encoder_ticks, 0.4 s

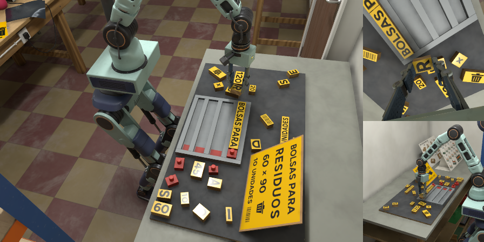R joints -3 26 -1 113 1 40 -71, 476 21 102, 1 1 -100, -95 30 -1, 43. Torso joints 363. Base. Camera 558 -835 869, -24 61 -75, 96 28 -8
2009,2347,2035,3335,2063,2504,1239,43,363,0,0,2048

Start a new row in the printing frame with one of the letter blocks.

2121,2349,2075,3403,2029,2441,991,34,363,0,0,2048
